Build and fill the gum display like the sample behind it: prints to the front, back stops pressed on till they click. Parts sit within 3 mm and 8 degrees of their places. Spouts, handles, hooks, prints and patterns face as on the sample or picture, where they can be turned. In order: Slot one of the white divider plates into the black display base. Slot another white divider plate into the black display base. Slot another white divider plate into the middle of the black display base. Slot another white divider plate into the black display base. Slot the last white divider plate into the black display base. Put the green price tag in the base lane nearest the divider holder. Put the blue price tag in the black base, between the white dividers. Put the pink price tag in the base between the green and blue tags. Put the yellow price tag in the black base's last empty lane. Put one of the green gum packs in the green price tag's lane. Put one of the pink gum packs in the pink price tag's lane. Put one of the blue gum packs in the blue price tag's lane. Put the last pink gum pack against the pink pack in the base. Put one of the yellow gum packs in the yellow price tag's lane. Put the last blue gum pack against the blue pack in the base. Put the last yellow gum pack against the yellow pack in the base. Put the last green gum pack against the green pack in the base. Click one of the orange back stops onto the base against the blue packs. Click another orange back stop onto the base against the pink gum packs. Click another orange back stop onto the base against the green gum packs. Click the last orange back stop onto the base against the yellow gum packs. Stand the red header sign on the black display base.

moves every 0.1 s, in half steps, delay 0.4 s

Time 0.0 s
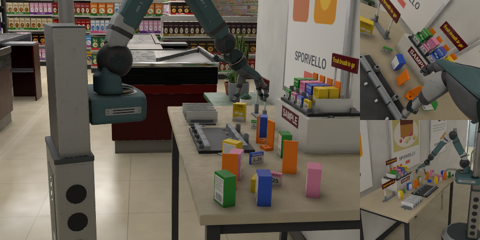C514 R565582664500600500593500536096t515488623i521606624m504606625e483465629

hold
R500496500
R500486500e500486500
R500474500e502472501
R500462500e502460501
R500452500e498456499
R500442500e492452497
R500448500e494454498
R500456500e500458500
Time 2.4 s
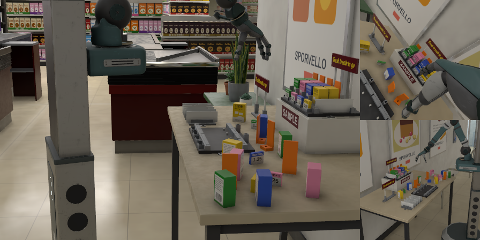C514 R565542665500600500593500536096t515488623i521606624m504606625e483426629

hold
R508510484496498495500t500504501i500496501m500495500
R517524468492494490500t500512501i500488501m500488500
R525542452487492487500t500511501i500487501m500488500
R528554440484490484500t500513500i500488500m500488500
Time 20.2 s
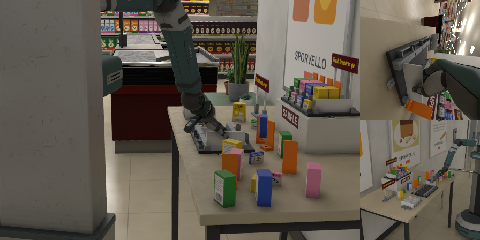C514 R542613644572569510485502599000t515539625i522554625m504553626e487495578

hold
hold
hold
Rt500505499i499497499m500498500
Rt501500500i500501500m500499500
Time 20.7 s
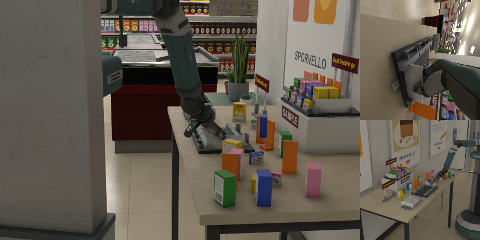C514 R541615644572569510485502599000t515539625i522554626m504553625e487496578

Rt500498500i500502500m500502500
Rt500496500i500504500m500505500
Rt500493499i500507499m500509499
R500500500t500495500i500506500m500507500
Ri500504500
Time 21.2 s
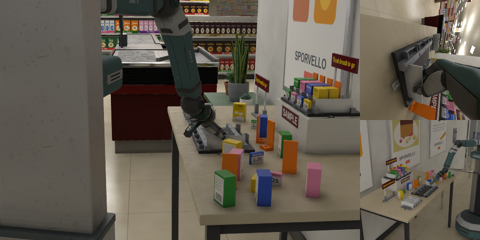C514 R541615644572569510485502599001t515538625i521555626m504553626e487496578

Ri500501500
R500490500t500501500
R500470500
R511450495500502500500
R529438488502506501500
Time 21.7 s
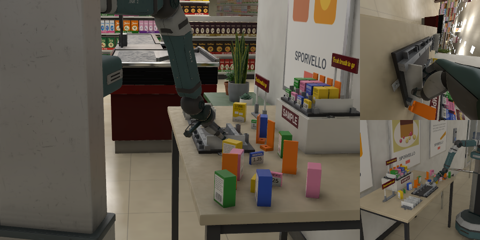C514 R541615644572569510485502599015t515531625i521562625m504561625e487496578

R553448478502512504500
R575470466504518505500
R589488456504520505500
R593498451503522507500
R591500450504522505500
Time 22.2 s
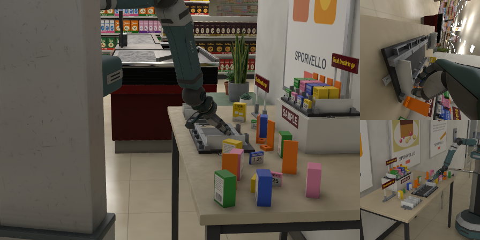C514 R545604643572569508488501599014t515532625i521561625m504562625e489486576

R585500448504520505500
R572500454502516504500
R553502463503512502500
R532502478502508501500
R514498490
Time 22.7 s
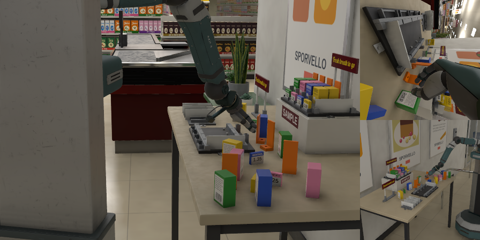C514 R568602631568573497506498600014t515532625i521561625m504562625e499489568

hold
hold
hold
B500500504
B500500516
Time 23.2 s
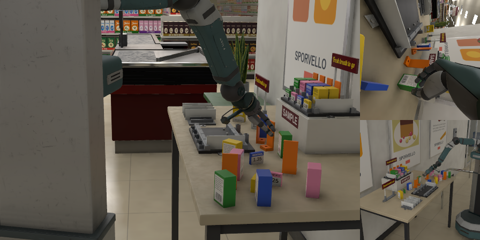C514 R578602624567574493515497599014t515532625i521561625m504562625e502490565

B500500534
R496500502 B500500550
R496500502 B500500561
B500500568
R500500500 B500500569
B500500564
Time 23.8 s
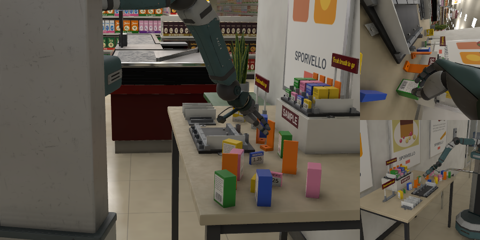C514 R566602636567574498506497600014t515532625i521561625m504562625e495490570

B500500553
B500500540
B500500523
R501500498 B502500508
R504500498 B509500499
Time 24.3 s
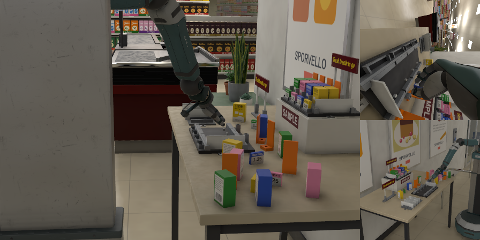C514 R532602661566574513484497599014t515532625i521561625m504562625e476490582

R502500501 B518500496
B528500496
B538500496
B546500495
B553500493
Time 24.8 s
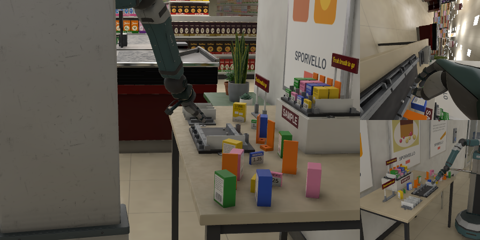C514 R523602667565574517479497598014t515532625i521561625m504562625e472490587

B559500492
B564499491
B568499490
B570499491
B570500492
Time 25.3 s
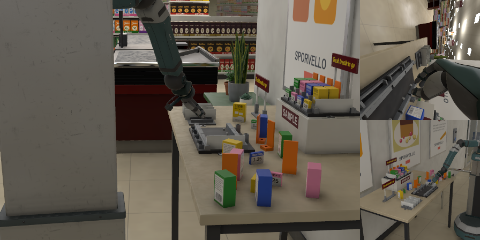C514 R522602689565574515481497598014t515532625i521561625m504562625e470490611

B569499491
B566499490
B562499491
B557500493
B550500493
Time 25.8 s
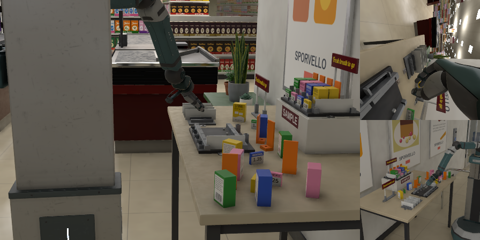C514 R523602725566574513485497599014t515532625i521561625m504562625e468490645

B542500494
B533500494
B524500496
B514500498
hold
